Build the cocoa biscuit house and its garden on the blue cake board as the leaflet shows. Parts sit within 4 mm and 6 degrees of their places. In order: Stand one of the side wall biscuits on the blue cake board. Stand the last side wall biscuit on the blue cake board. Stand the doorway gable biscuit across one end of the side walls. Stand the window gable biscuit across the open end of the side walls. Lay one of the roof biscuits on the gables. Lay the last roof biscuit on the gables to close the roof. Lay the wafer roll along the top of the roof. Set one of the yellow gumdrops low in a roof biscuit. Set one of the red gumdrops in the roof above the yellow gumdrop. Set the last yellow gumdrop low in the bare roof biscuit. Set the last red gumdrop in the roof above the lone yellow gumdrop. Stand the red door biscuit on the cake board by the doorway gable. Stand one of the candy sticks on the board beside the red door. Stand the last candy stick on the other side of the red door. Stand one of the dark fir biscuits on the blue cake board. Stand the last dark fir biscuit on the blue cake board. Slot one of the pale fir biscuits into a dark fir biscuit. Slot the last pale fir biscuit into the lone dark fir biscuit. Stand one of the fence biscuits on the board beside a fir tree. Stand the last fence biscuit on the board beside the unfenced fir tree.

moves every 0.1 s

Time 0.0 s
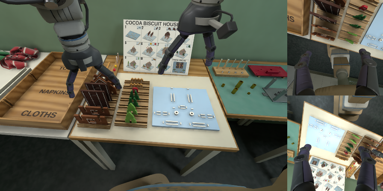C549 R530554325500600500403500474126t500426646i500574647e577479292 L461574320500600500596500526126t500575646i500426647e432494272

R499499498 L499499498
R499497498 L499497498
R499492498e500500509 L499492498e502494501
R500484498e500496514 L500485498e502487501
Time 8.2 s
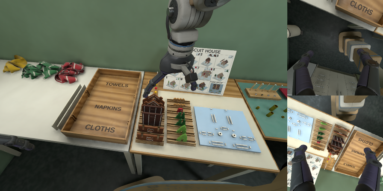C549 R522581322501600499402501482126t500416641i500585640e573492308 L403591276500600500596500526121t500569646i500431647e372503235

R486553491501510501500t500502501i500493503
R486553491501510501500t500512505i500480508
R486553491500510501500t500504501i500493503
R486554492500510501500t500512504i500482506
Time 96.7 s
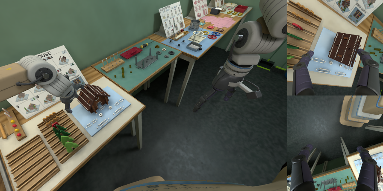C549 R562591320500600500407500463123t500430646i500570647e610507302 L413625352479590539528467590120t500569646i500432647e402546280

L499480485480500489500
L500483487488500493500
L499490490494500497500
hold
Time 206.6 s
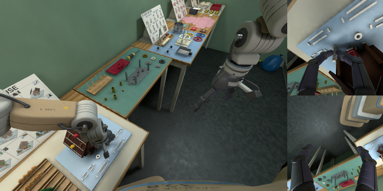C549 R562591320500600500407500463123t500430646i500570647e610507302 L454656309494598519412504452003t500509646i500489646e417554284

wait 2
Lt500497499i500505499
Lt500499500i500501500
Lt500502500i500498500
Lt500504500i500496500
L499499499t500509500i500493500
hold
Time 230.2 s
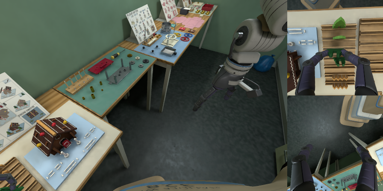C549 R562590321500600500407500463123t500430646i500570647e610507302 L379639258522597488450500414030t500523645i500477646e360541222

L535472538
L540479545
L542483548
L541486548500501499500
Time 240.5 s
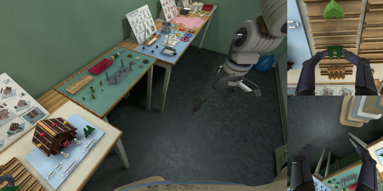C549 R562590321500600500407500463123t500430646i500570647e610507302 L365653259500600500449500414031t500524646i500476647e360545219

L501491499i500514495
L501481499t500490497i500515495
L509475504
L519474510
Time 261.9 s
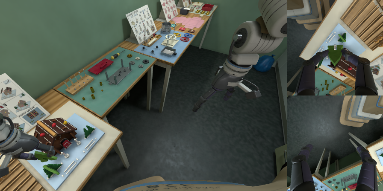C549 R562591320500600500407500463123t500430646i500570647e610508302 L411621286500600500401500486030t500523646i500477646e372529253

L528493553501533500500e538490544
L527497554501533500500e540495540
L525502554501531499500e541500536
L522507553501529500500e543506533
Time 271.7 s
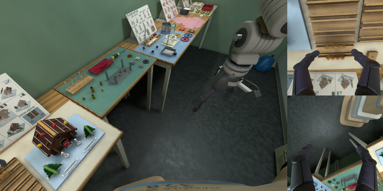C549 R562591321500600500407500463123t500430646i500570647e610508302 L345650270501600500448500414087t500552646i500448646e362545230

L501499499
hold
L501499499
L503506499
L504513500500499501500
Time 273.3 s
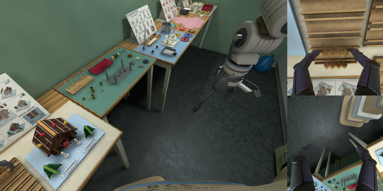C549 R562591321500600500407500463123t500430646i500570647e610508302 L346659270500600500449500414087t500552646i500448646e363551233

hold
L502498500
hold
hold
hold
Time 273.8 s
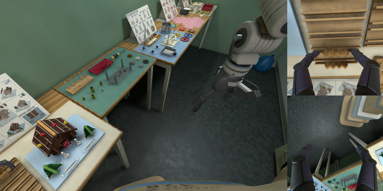C549 R562591320500600500407500463123t500430646i500570647e610508302 L346659270500600500449500414087t500552646i500448646e363551233

Lt500486500i500511500
Lt500485500i500513500
Lt500489500i500512500
Lt500507500i500501500
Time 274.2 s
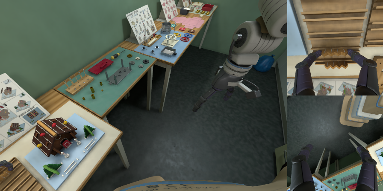C549 R562591321500600500407500463123t500430646i500570647e610508302 L346659270500600500449500414069t500542646i500456646e363551233

Lt500504500i500507500
Lt500497500i500512499
Lt500489499i500517498
hold
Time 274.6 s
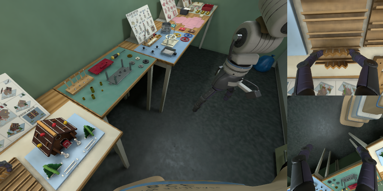C549 R562591320500600500407500463123t500430646i500570647e610508302 L346659270500600500449500414067t500545646i500461646e363551233

L502493499t500488499i500516498
L502483499
L507473500
L518466502
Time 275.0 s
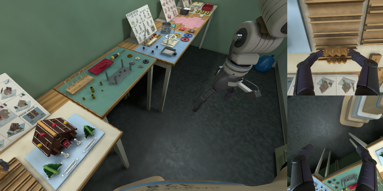C549 R562591320500600500407500463123t500430646i500570647e610508302 L348651271500600500449500414067t500544646i500461646e362547231

L530463505
L541463508e498483497
L548467510e500486506
L552471512e502490514
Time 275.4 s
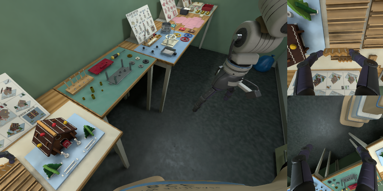C549 R562591321500600500407500463123t500430646i500570647e610508302 L365637275499600501449500414067t500544646i500461646e361540228

L554475514e505491521
L556479517e508493530
L556485518e512495537
L557490520e516496543
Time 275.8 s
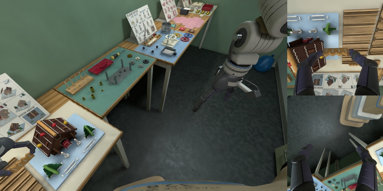C549 R562591321500600500407500463123t500430646i500570647e610508302 L388630282499600500449500414067t500544646i500461646e364537238

L556495522e521497547
L554500524
L553506526
L551513526
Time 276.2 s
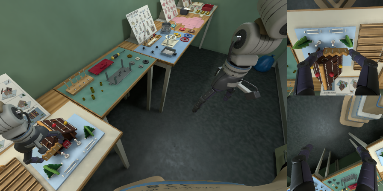C549 R562591320500600500407500463123t500430646i500570647e610508302 L410632293499600500449499414067t500544646i500461646e374539258

L547520526
L543527527
L537531526
L529535522
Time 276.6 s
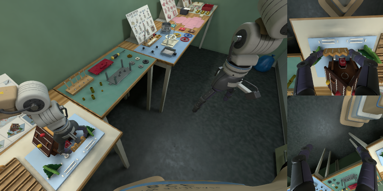C549 R562591320500600500407500463123t500430646i500570647e610508302 L426643303500600499449499414067t500544646i500461646e391547273

L519533516
L509527508502501500500
L502518503e509509503
hold
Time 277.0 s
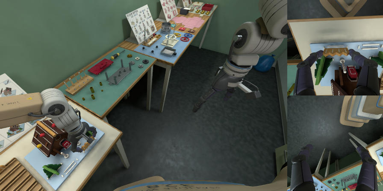C549 R562591320500600500407500463123t500430646i500570647e610507302 L431654308500600500449500414067t500544646i500461646e399554277

L498500499
hold
hold
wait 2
L498499498
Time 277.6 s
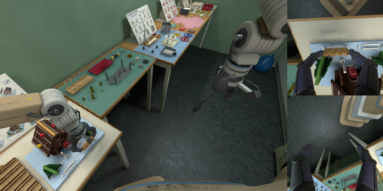C549 R562591320500600500407500463123t500430646i500570647e610508302 L431654308500600500449500414067t500544646i500461646e399554277

hold
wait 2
L500500499
L500501500
L501503500
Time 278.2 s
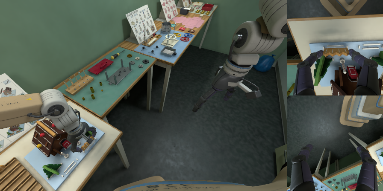C549 R562591320500600500407500463123t500430646i500570647e610508302 L431655308500600500449500414067t500544646i500461646e399555277

L500503499
L500503499
L499503499500499500500
L499504498
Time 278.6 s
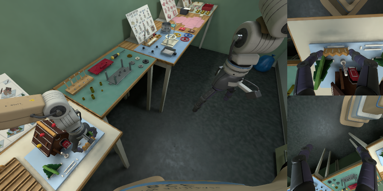C549 R562591320500600500407500463123t500430646i500570647e610508302 L431657309500600500449500414067t500544646i500461646e400556277

L500504498
L500503498
hold
L499499499
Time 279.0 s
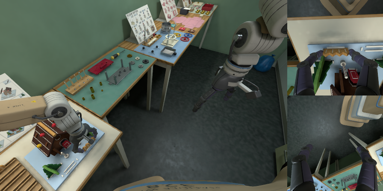C549 R562591320500600500407500463123t500430646i500570647e610508302 L431658308500600500449500414067t500544646i500461646e401557277

hold
hold
L500499498
hold
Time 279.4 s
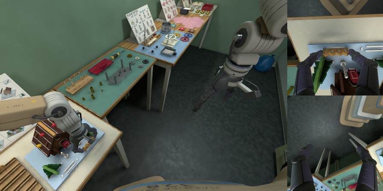C549 R562591320500600500407500463123t500430646i500570647e610508302 L431658309500600500449500414067t500544646i500461646e401557277

hold
L499499499t500493500i500511499
Lt500498500i500503500
Lt500502500i500499500
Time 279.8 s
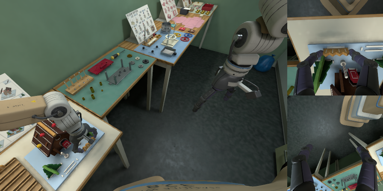C549 R562591320500600500407500463123t500430646i500570647e610508302 L431658308500600500449500414068t500545646i500460647e401557277

Lt500503500i500496500
Lt500506500i500491500
Lt500508500i500489500
Lt500503500i500492500
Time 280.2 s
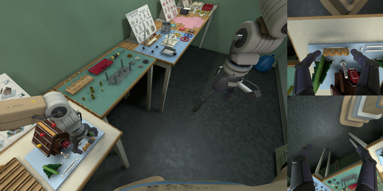C549 R562591320500600500407500463123t500430646i500570647e610508302 L431658308500600500449500414085t500553646i500451647e401557277

L500498498i500497500
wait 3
L499499499
hold
hold
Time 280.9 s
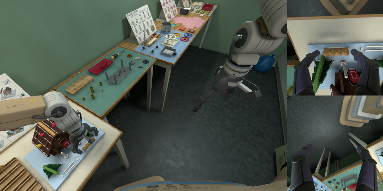C549 R562591320500600500407500463123t500430646i500570647e610508302 L431658308500600500449500414085t500552646i500449647e400557277

L499487498t500501500i500499500
L498473495
L494462485
L487458474
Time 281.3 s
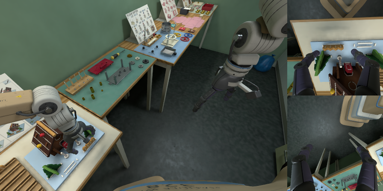C549 R562591320500600500407500463123t500430646i500570647e610508302 L430647305500600501449500414087t500552646i500449647e396551275

L475460466
L465467462499500499500e460478471
L456475462e458481463
L450482466e461484459
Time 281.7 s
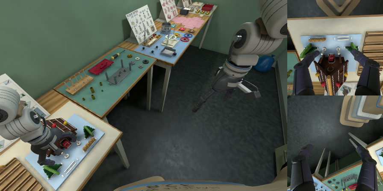C549 R562591320500600500407500463123t500430646i500570647e610508302 L415634290500600501449501414087t500552646i500449647e379542263

L445488470
L444491475
L442495479
L440499482
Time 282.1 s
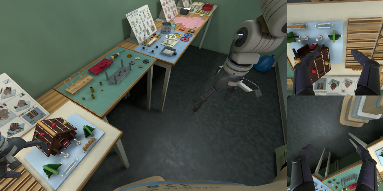C549 R562590320500600500407500463123t500430646i500570647e610507302 L391631281501600500449501414087t500552646i500449647e365538242

L440502486
L439504489
L439506491500501501500e495499483
L441509493
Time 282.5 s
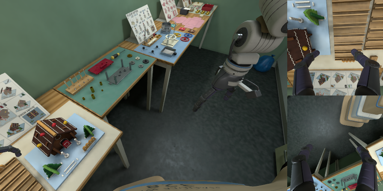C549 R562590321500600500407500463123t500430646i500570647e610508302 L365634276501600500449501414087t500552646i500449647e361539230

L441512496500500501500
L443517497
L448521500
L456525501
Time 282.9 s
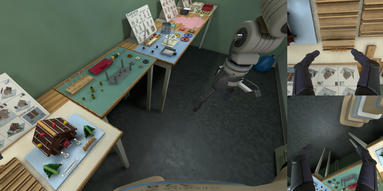C549 R562590321500600500407500463123t500430646i500570647e610508302 L342642275502600499449501414087t500552646i500449647e363542233

L473524502
L487520501
L497510500
L500503500
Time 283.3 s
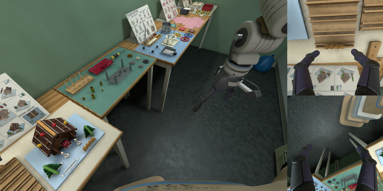C549 R562590320500600500407500463123t500430646i500570647e611508302 L336649275501600500449500414087t500552646i500449647e366549240

hold
hold
L502498500
hold
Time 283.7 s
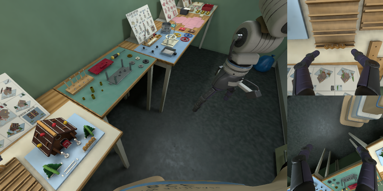C549 R562591320500600500407500463123t500430646i500570647e610508302 L336650276501600500449500414087t500552646i500449647e366549240

L502502499
L504509499
L504514499500500501500
L503515499
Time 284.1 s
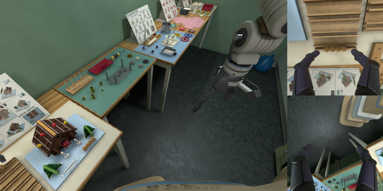C549 R562591320500600500407500463123t500430646i500570647e610508302 L336654276500600499449500414087t500552646i500449647e366551241

L502513499
L502510499
L501507499
hold
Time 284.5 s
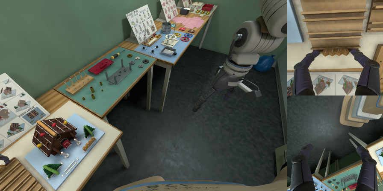C549 R562591320500600500407500463123t500430646i500570647e610508302 L337659276500600499449500414087t500552646i500449647e368555243

hold
hold
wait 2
L503497499
hold
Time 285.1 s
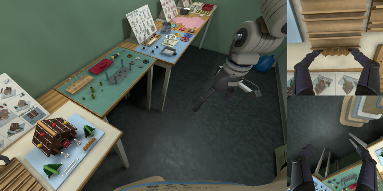C549 R562591320500600500407500463123t500430646i500570647e610508302 L337659276500600500449500414087t500552646i500449647e368555243

hold
hold
L500499499t500488500i500510500
L499499498501500500500t500487500i500512500
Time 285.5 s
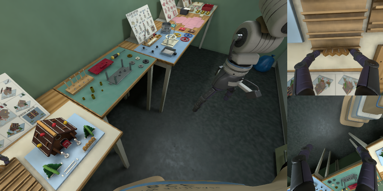C549 R562591320500600500407500463123t500430646i500570647e610507302 L337659276500600500449500414076t500546646i500453647e368555243

L500499498i500512500
Lt500501500i500500499
Lt500504500i500505500
Lt500499500i500511499
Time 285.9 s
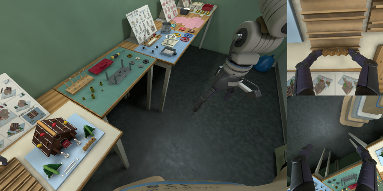C549 R562591320500600500407500463123t500430646i500570647e610508302 L336659276500600500449500414070t500545646i500458647e368555242

Lt500494500i500516499
L501496499i500512499
L502487498t500487499i500515498
L505475497
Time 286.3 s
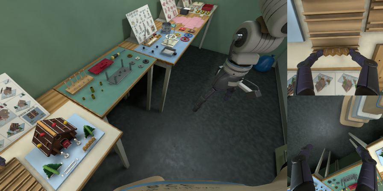C549 R562591320500600500407500463123t500430646i500570647e610508302 L337656275500600500449500414067t500545646i500461647e367554241

L517466493e486472479
L531463489i500515498
L543464485
L551467484
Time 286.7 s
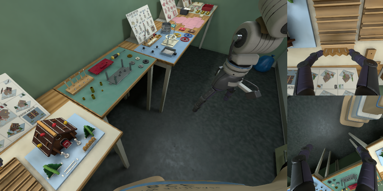C549 R562591320500600500407500463123t500430646i500570647e610508302 L347644272499600501449501414067t500544646i500461647e361543228

L556470485
L558474487
L559479489
L562483491
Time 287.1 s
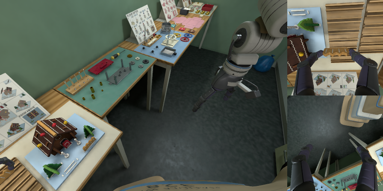C549 R562591321500600500407500463123t500430646i500570647e610508303 L374632267499600501449501414067t500544646i500461647e360540220

L563488494e502495523
L564493497e505494537
L563501503
L561510510
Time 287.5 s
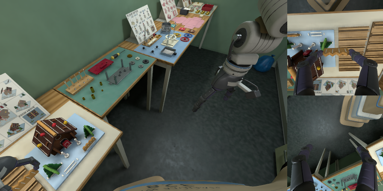C549 R562591321500600500407500463123t500430646i500570647e610508303 L397630267499600501449500414067t500544646i500461647e362539234

L553522519
L543532526
L529540528500501499500
L516542526
